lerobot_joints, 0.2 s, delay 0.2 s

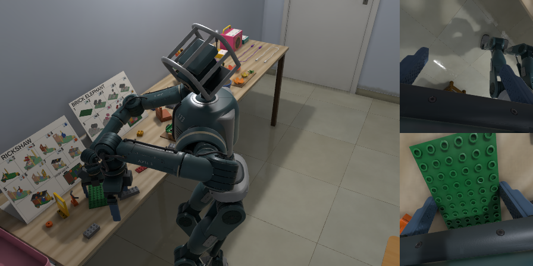R joints 80 -1 -112 55 -85 66 -49, 521 13 12, 0 0 -100, -96 -27 0, 95. L joints 26 123 -8 111 125 -98 13, 288 440 399, 0 0 -100, 0 -100 0, 110. Torso joints 404. Base. Camera 36 1194 1194, 1 -81 -59, -100 0 -2
{"right_j1.pos": 80.2, "right_j2.pos": -0.6, "right_j3.pos": -112.1, "right_j4.pos": 55.3, "right_j5.pos": -85.5, "right_j6.pos": 66.3, "right_j7.pos": -48.8, "right_grip.pos": 86, "left_j1.pos": 25.8, "left_j2.pos": 122.5, "left_j3.pos": -8.0, "left_j4.pos": 110.6, "left_j5.pos": 125.0, "left_j6.pos": -97.7, "left_j7.pos": 13.3, "left_grip.pos": 100, "t1.pos": 404.2, "forward.pos": 0.0, "left.pos": 0.0, "turn_left.pos": 0.0}

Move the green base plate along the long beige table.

{"right_j1.pos": 80.1, "right_j2.pos": -0.6, "right_j3.pos": -112.0, "right_j4.pos": 55.2, "right_j5.pos": -85.4, "right_j6.pos": 66.3, "right_j7.pos": -48.9, "right_grip.pos": 98, "left_j1.pos": 25.8, "left_j2.pos": 122.6, "left_j3.pos": -8.0, "left_j4.pos": 110.6, "left_j5.pos": 125.0, "left_j6.pos": -97.7, "left_j7.pos": 13.3, "left_grip.pos": 100, "t1.pos": 404.3, "forward.pos": -0.1, "left.pos": 0.0, "turn_left.pos": 0.0}
